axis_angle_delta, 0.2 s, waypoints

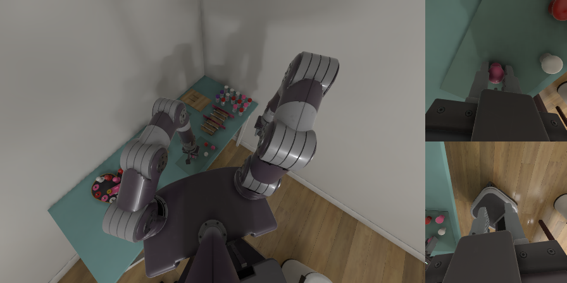R 297 -387 203, 0 0 -100, -65 -76 0, 28. L 357 0 29, 0 0 -100, -52 -85 0, 25. Base. Head -17 63. Camera 3 -21 888, 43 -13 -89, -30 -95 0

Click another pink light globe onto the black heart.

right position: 0.0 0.0 0.0
left position: 0.1 0.3 3.1; gripper: 0.0
base: 0.0 0.0 0.0
